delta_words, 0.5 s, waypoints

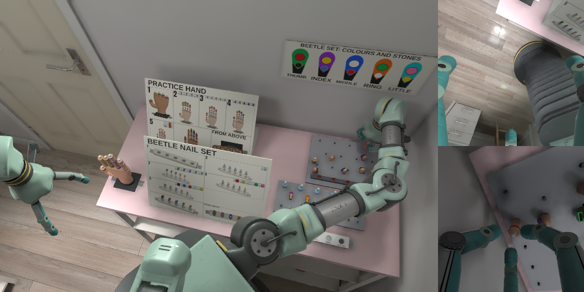R 469 1081 610, 8 99 13, -89 13 -43, 30, tips 0 -23 146, 19 11 146, -21 12 147. L -477 752 290, 0 100 0, 78 0 63, 142, tips 0 82 147, 71 -41 147, -71 -41 147. Base. Camera 1149, -7 87 49, 100 8 0

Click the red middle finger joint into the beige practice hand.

R left 1 down 26 tipaway 0 open 1t500500500i500500500m500500499 L right 0 tipaway 0 B500500500
